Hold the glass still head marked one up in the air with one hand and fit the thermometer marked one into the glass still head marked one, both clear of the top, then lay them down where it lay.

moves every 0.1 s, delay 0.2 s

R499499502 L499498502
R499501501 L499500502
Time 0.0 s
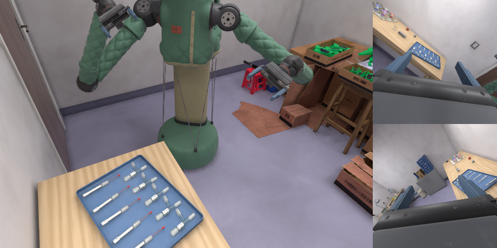C540 R439575484548507412419542459110e355677563 L567617445426507434436462567110e668671575

R499507501e502510500 L499506501e498509496
R499515501e502518500 L499515501e498518496
R499523501e502525501 L499523501e498524497
R499526501e502528503 L500525501e497526499
R499523502e502526502 L500522502e497525498
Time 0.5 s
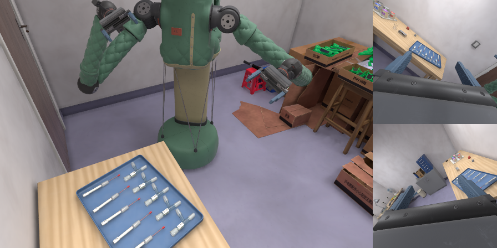C540 R439581484548507412419542459110e355683563 L566624445426507434436462567110e668677576

R499520502e501524501 L499520502e498523497
R499518502e501522500 L499518502e499521496
R499519502e501523500 L499519501e498522496
R499520502e501523500 L499520501e498522496
R499519501e501523499 L499519501e498522496
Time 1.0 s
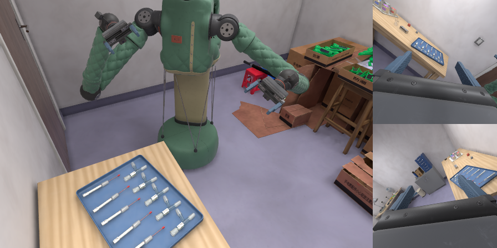C540 R439593484548507412419542459110e355695564 L567635445426507434436462567110e668688576

R499516501e501520497 L499515502e499520495
R499508501e501513495 L499508502e500514494
hold
R499499502 L500498501
hold
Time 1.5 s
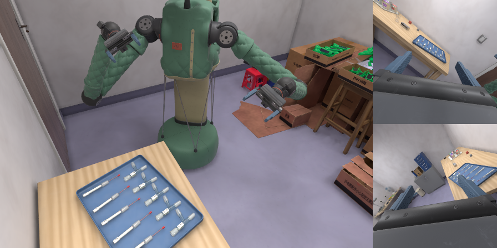C540 R439600484548507412419542459110e355702562 L566642445426507434436462567110e668696575

hold
R499500500500500500495 L498499501500500500495
R499501497 L495500497500500499500
R499504493501501501489 L490501492500500498489
R499509484503502502500 L482503483501501496500
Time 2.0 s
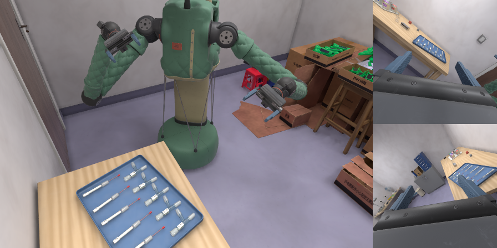C540 R439600484548507412419542459105e355703563 L566642445426507434436462567105e668696574

R499514476504503504494 L474506475501501495495e483501462
R498519466506504505500 L467508467501501493500e470510451
R498522461507504505495 L462509463502501492494e463512447
R498523458507505506500 L460509461502501492500
R498524458507505506494 L460509461502501492495
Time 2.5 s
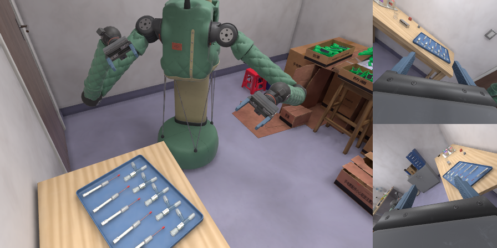C540 R438608469542518411414539467088e357701559 L552646430425516435434467568088e658697555

R499524458507505506500 L460510461502502491500
R499524458508505506495 L460509461502502491495
R498524458508505506500 L460509462501501492500
R498523458507505506494 L460509462501501492494
R498523458507505506500 L461509461502501491500
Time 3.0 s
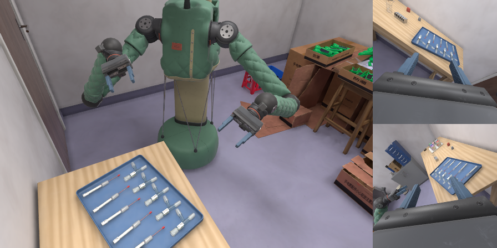C540 R438623444530536412407532481071e361697552 L530653407427530438432476569072e639696531

R498523458507505507494 L461509461502501491495
R499523458507505506500 L461509461502501492500
R499523458507505506495 L460510461502501492494
R498523459508505506500 L461509461502501492500
R498523458508505507494 L460509461501501491495
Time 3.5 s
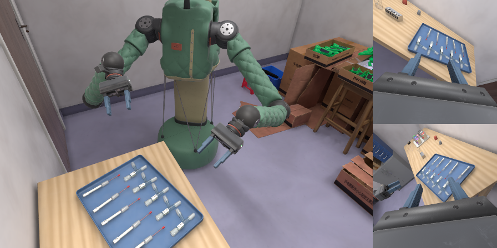C540 R437635423519548415403524492060e367691543 L512658388430541441431482570061e618691511

R498523459507505506500 L461509461501501491500
R499523459507505506494 L460509461502501492494
R498523458507505506500 L460509461502501492500
R498522459507505506496 L462510462501501492495
R498522459507505506500 L461509462501501491500
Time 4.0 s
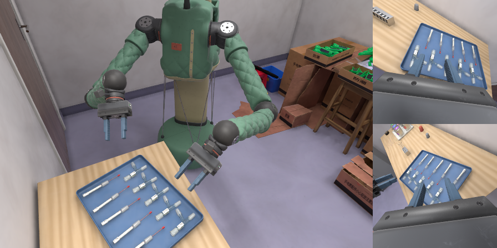C540 R437648401506561421401514503048e376683532 L492664367436553445431490571050e593680495

R499521459507505506500e520471476 L461509461502501491500
R498519464506504506500e517470478 L463508464502501492500
R498514470505504505500e515470481 L466508467501500493500
R499511480504503503500e513478486 L475505476500500494500
R499504487502502502500e510482489 L482503484500500496500
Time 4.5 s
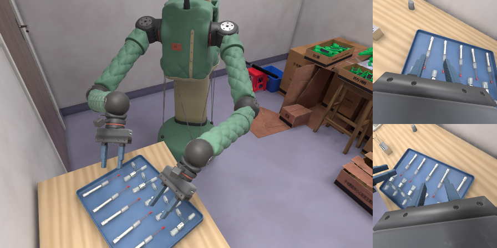C540 R436660379492571430401502513044e384670521 L471670345443564448432498573045e564663484

R500502495e508491493 L492501493
R501498498 L497499498
hold
hold
hold
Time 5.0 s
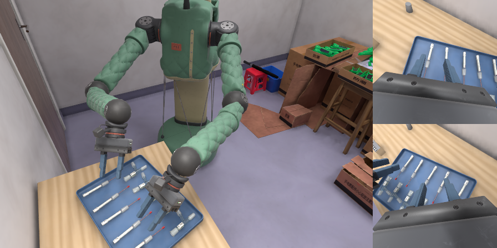C540 R436661376490572431401500514044e385665519 L468671342445565448432500573045e555657482

L500498502
hold
R500498502
L499499502500500499491
L495501503500500498500
L488505505501500496485
L481510507501499493500
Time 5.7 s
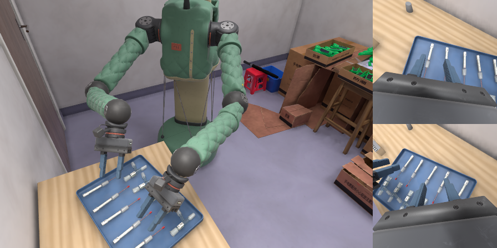C540 R436662377491572431401500514044e385665519 L467671342445566448432501573044e554657482

L475513509501499492500
L473514510501499491500
R500498501 L477512509501499492500
L483508507501499494500
L491505505500500496500
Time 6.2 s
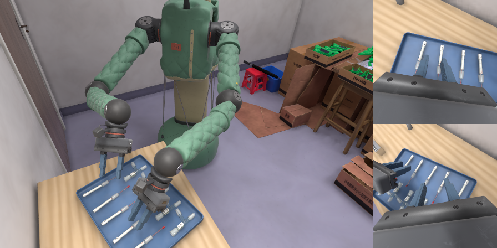C540 R435662376491572431401500514044e385665519 L455679345456574449431509572030e544654482

R501498501 L497501504500500498500
hold
hold
R501498501
hold
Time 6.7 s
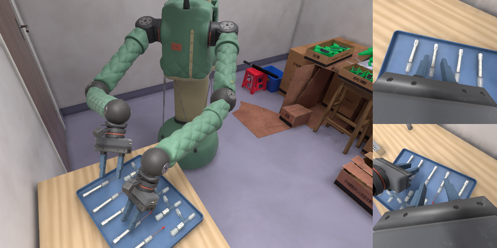C540 R435662376491572431401500514044e385665519 L453681346459576449432511572030e541653483

L501497502
L500498502500500500496
L499500501
R500498501 L498503499500500500493
L496506497
L495508495500500501500
L495508496
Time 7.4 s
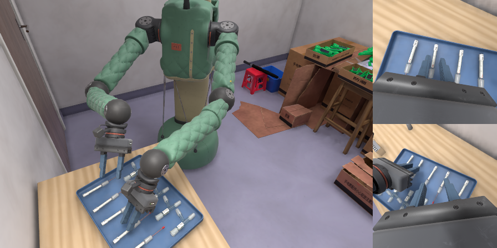C540 R435662376491572431401500514044e385665519 L451683344459576450432511572023e537652483

L497507498
L498504501
L501501503
hold
hold
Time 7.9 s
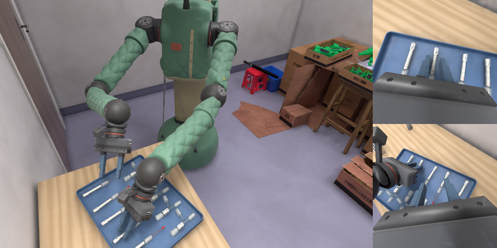C540 R435662376491572431401500514044e385665519 L449687342458576450432510572023e529648484

R501498501 L503496505500500500477
hold
hold
L503497505
hold
hold
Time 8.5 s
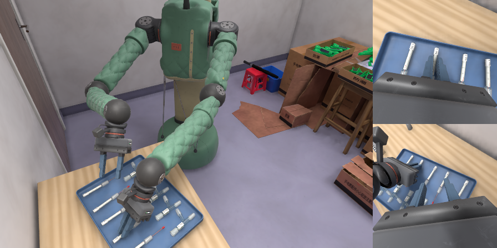C540 R435662376491572431401500514044e385665519 L449687341458576450432510572010e529648484

hold
L503492506
R501498501500500500497 L503486506
R504500501501502500500 L505476505500500501500
R509502501501504499500 L507468505501499502500
R517505502502508499500e518494490 L514464505503498504500
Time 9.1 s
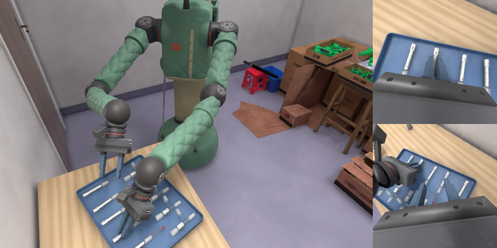C540 R435662376491572431401500514042e386665519 L449684342458576450432510572010e530646483

R523509502503512498500e521487487 L521463505505498506500
R530511501504515498500e526477483 L531464504507497509500
R535514501505517497497e531473482 L536464505509497512500
R535514502505518497500e536472481 L540467505510496513500
R536516502505518496500e544481482 L541465504510496513500e512490499
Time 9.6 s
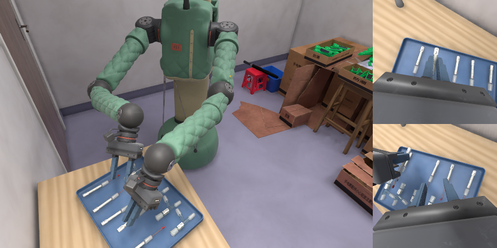C540 R448668376479576439407503536038e394657513 L460666342451575455428495569010e542644481

R535515503505518496500e549488484 L539466504510496513500
R535515503505518496500e552486485 L537468505510496513500
R533513503505517497500 L535470504509496511500
R529511503504515497497 L528475504507497509500
R522510503503512497497 L519481504505498506500
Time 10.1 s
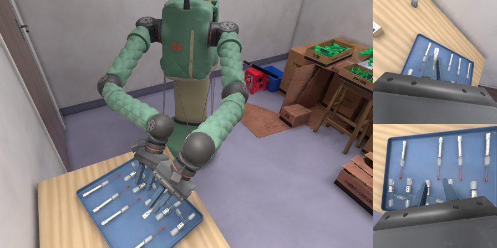C540 R464676377468582453421504562038e414648506 L479651343439570463427469561010e556643480

R514506502502508498500 L510488504503499504500
R506502502501504499500 L504492503
R503499502 L501496502
hold
hold
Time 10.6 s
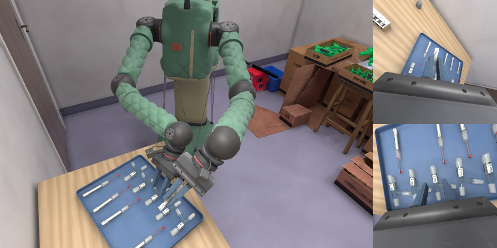C540 R473680377464585462432504573035e425647504 L486645344434567466429459557010e560642480

hold
R499498501 L500498502
hold
hold
R498500501 L500497503
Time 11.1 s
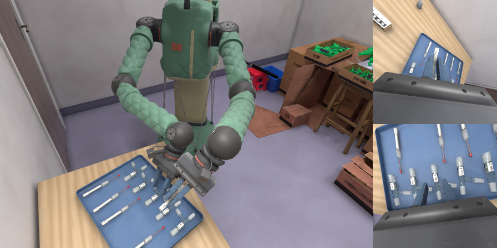C540 R473680377464585462432504573035e425647504 L486645344434567466429459557010e560641480

R497503500
R495507498
R494510496 L499498502
R493512496
R494511497
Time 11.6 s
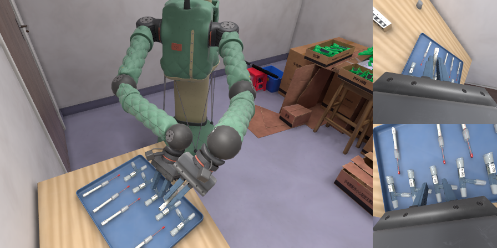C540 R471684375464585462432504573035e425648504 L486645344434567466429459557010e560642480

R495508498 L500497503
R497504499
hold
hold
R499498501500500500465
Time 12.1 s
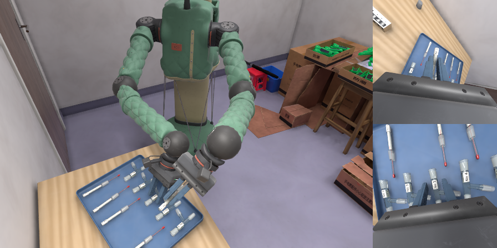C540 R470687374464585462432504573035e426650505 L486645344434567466429459557010e560642480

hold
R500498502
hold
hold
hold
R499492501 L496499503501499501500
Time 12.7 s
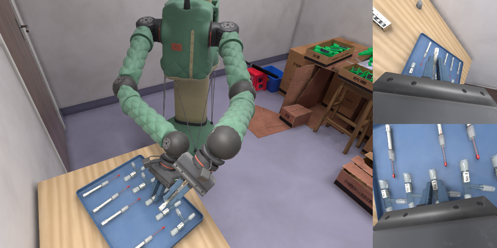C540 R470687374464585462432503573015e426650505 L486645344434567466429459557010e560642480

R499485502 L492501503502499503500
R499474502499500499500 L484503504504499506500
R499469503498499497500 L479505504505498508500
R499467505496497494500 L472508505507497510500
R499471508493496491500 L469509506508497511500
R499478509491494488500 L468509506508498511500
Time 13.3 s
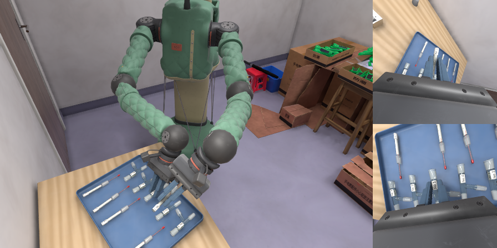C540 R470677374466585460431507572015e421646505 L479647344429563469432449552010e554643480

R499480510490493486500 L468509506509498512500
R498482511490493486500 L468509506509497512500
R499482512489493485500 L469508508508497512500
R499482511489493485500 L470507510507498510500
R499482512489492485500 L472506512506498508500
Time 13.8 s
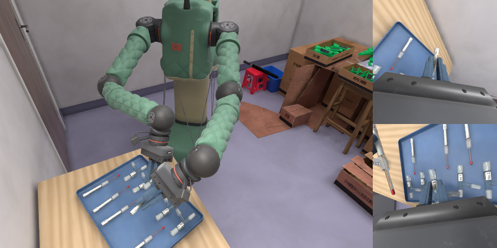C540 R469667379489582444428533562015e402653510 L463653345418552474442429540010e543644481

R499482511490493486500 L474502514504498506500
R499483511490494487500 L481502514503498504500
R500487508492495491500 L488498511
R500490506495496494500 L493498510500500501500
R500494504497498496500
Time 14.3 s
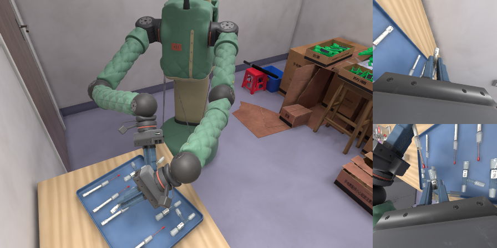C540 R469659384515570430434560545015e388663517 L449656349414544476450419531010e538650482

R500497502
hold
L501498503
hold
hold
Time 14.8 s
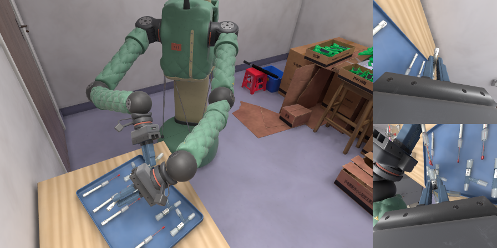C540 R469657385520566428435564541015e387665519 L448656351413544476450419532010e539651483

hold
hold
R501497502
R501496502
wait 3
L502497505
L504496507
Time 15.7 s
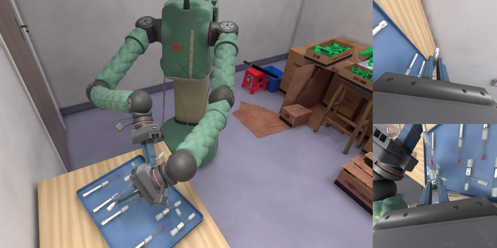C540 R469657385520566428435564541015e387665519 L448656351413544476450419532010e539651483

L507496510e496503501
L508496513
L508497515
L509498515
L510498515
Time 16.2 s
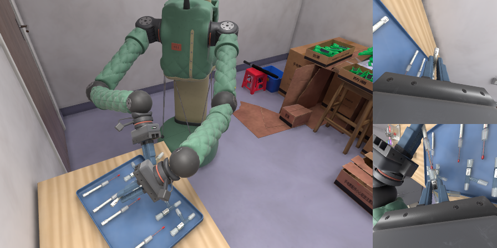C540 R469657385520566428435564541015e387665519 L450656355414544476450419532010e544660484

L509498516
L508498515
L508498513
L507498512
L506498511
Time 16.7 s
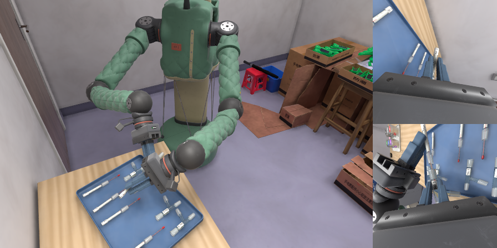C540 R469657385520566428435564541015e387665519 L455656362413544476450419531010e553670486

L504497508
L502498506
hold
hold
hold
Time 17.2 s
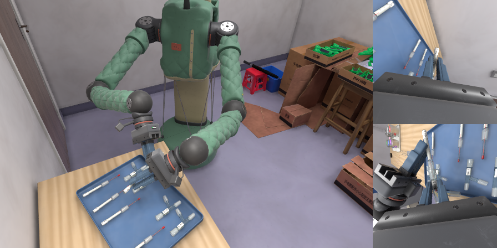C540 R469657385520566428435564541015e387665519 L457656365413544476450419532010e556673487

hold
hold
L500497502
L500496503
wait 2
L500497503
L501497504
L503497506
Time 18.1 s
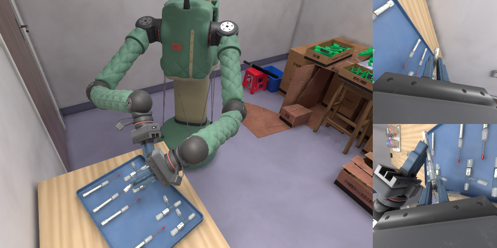C540 R469656385520566428435564541015e387665519 L457655365413544476450419532010e557673487

L504498508
L505498509
L505498508501500500500
L504498508
L503498508
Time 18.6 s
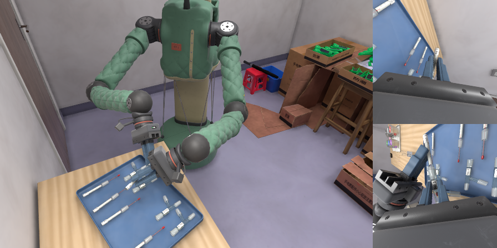C540 R469656385520566428435564541015e387665519 L459655368413544476450419531010e560676488

L502497508
L502497506
hold
hold
hold
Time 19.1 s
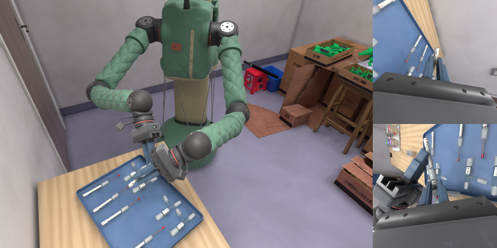C540 R470656386521567428435564541015e387665519 L460655370414544475450419531010e561677489

R498499498 L500497503e489497499
L500497502
L499497501
L498497499
hold
L499497500
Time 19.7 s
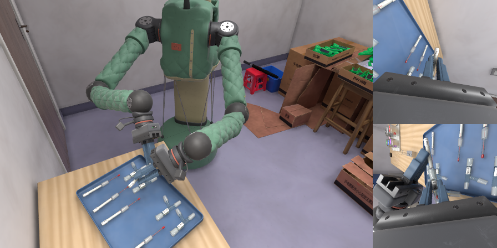C540 R469656385520566428435564541015e387665519 L459655369413544476450419531010e560677489

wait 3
L500497502
L500497503500500500530
hold
L500498502
hold
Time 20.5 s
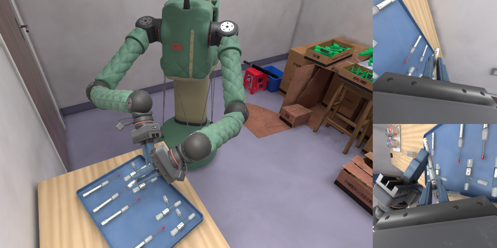C540 R469657385520566428435564541015e387665519 L459655369413544476450419532026e560677488

L501498501
L504496503
L510493504
L520488507
R500498501 L529484508500500500507
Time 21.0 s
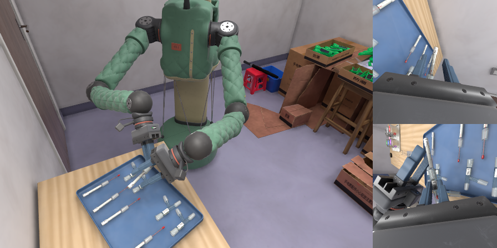C540 R469657385520566428435564541015e387665519 L461654370413544476450419531040e561677489

R500500500501501502500 L538483507
R500503499502501503500 L543485505500500500513
R501508497505503506500 L549488501e520499502
R500512494507504509500 L552491498500500500506
R501516492509506512500 L554492497
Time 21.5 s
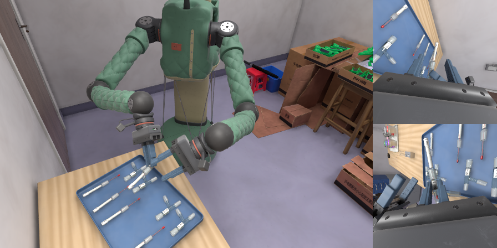C540 R469659384516570430433560544015e389663517 L481647372413544476450419531053e575678490

R500519491510507513500 L554491497
R501519492510507514500 L549492497
R500519492510507514500 L541493498
R500518492510507514500 L527494499
R499518492510507514500 L516496500e498496497
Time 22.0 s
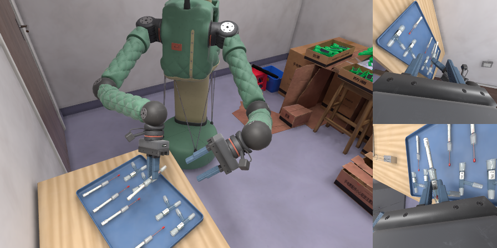C540 R470670379489582444428532562015e402654510 L508644370413544476450419531059e589676492

R499518492510507513500 L507497501
R500518493510506512500
R500515495508505510500
R500514498505503508500
R499513500502502505500
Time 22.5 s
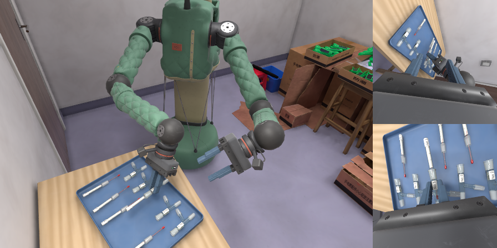C540 R470679374468586460431508572015e422647505 L512644370413544476450419531059e590676492

R499512501
R499510501 L499498501
R499509501 L500498501
R500506502
R500503502
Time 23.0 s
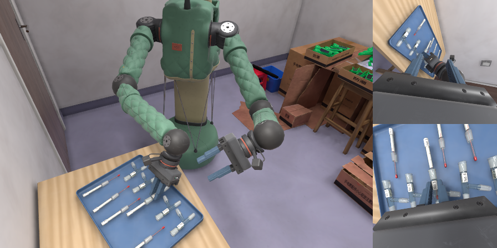C540 R470687374463585462432503573015e426648504 L511644370413544476450419531059e590676492

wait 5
L499498501
hold
hold
hold
R499499502500500500521
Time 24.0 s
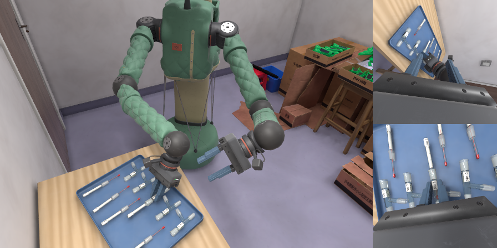C540 R470687374463585462432503573015e426649505 L511644370413544476450419531059e590676492

hold
hold
hold
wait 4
R500495503
R502492504
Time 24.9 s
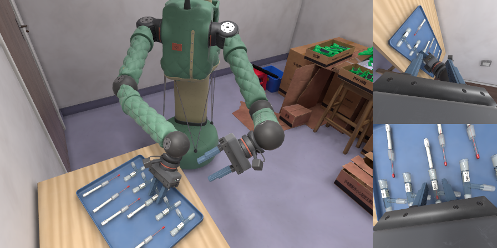C540 R470688374463585462432503573036e426649505 L511644369413544476450419531059e590676492

R504486506500500500508
R506479508
R507469508500500499520
R505460507
R503457505500500500504e516483496
